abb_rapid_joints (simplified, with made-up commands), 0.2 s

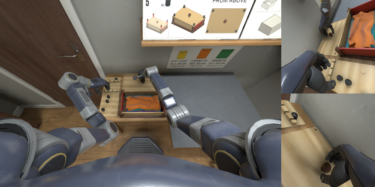R joints -13 38 -10 48 8 -48 -3, 627 -8 37, 0 -1 -100, 92 40 0, 41, tips 15 19 124, 21 74 125, 3 75 126, -13 75 122, -28 77 109. L joints -18 23 53 96 19 -102 -74, 459 250 127, 0 0 -100, -70 71 0, 40, tips 15 -20 125, 21 -74 125, 4 -74 125, -13 -75 122, -28 -77 109. Torso joints 660. Base. Head 0 60. Camera 101 1 724, 50 0 -87, 0 -100 0
T_ROB_R: MoveAbsJ [-13.3,37.8,-10.0,47.6,7.8,-48.0,-3.4], v10, fine, tool0;
T_ROB_R: g_MoveTo 40.6;
T_ROB_R: Set_thumb [15.1,19.0,124.0];
T_ROB_R: Set_index [21.2,74.4,125.4];
T_ROB_R: Set_middle [3.3,74.9,125.7];
T_ROB_R: Set_ring [-12.8,74.6,121.6];
T_ROB_R: Set_little [-28.0,76.8,109.5];
T_ROB_L: MoveAbsJ [-18.1,22.8,52.5,95.9,18.8,-101.7,-73.9], v10, fine, tool0;
T_ROB_L: g_MoveTo 39.7;
T_ROB_L: Set_thumb [14.6,-19.6,124.5];
T_ROB_L: Set_index [20.9,-74.3,125.3];
T_ROB_L: Set_middle [3.9,-74.4,125.4];
T_ROB_L: Set_ring [-12.7,-74.8,121.9];
T_ROB_L: Set_little [-27.9,-76.7,109.3];
Set_torso [660.0];
Set_base [0.0,0.0,0.0];
Set_head [0.1,60.1];

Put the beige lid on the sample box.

T_ROB_R: MoveAbsJ [-13.4,37.9,-10.0,47.3,7.8,-47.7,-3.4], v10, fine, tool0;
T_ROB_R: g_MoveTo 40.9;
T_ROB_R: Set_thumb [15.4,18.3,123.9];
T_ROB_R: Set_index [21.7,74.7,125.3];
T_ROB_R: Set_middle [3.3,75.4,125.7];
T_ROB_R: Set_ring [-12.8,75.1,121.5];
T_ROB_R: Set_little [-27.9,76.4,109.4];
T_ROB_L: g_MoveTo 39.8;
T_ROB_L: Set_thumb [14.7,-19.4,124.5];
T_ROB_L: Set_middle [4.0,-74.5,125.4];
T_ROB_L: Set_ring [-12.7,-74.9,121.9];
T_ROB_L: Set_little [-27.9,-76.8,109.3];
Set_base [0.0,-0.2,0.0];
